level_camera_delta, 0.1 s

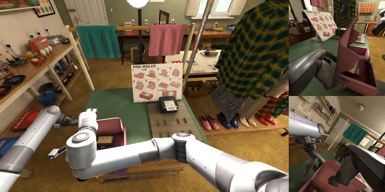R -261 446 283, -21 90 38, -26 -43 87, 60, tips 17 8 124, 27 84 125, 6 85 124, -16 84 121. L -311 596 318, 43 82 -38, -66 1 -75, 40, tips 17 -8 124, 27 -85 125, 6 -44 75, -13 -40 67. Base. Head -6 43. Camera 1453, 0 68 73, 100 0 0

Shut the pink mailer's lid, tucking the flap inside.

R502515489500500500499t500501500i500500500m500500500r500500500 L500500500500500500499t501500500i500500499m500500500r500500500 B500500500 E501500
